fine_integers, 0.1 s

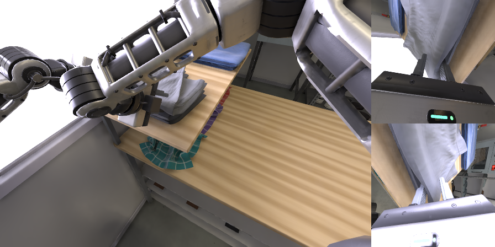R 464 -18 1092, 61 -49 -62, 48 -39 78, 32. L 572 117 1092, 61 -49 -62, -48 39 -78, 33. Base. Head -11 46. Camera 119 -16 1356, 68 -14 -72, -20 -98 0
46397,-1821,109173,20629,9875,4805,3206,57150,11729,109180,-10943,22825,-11008,3269,0,0,0,-1993,8002

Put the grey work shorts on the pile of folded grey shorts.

46063,-1556,109299,20853,10008,4648,3204,56816,11995,109305,-11079,23051,-10760,3239,0,1,1,-1997,8001
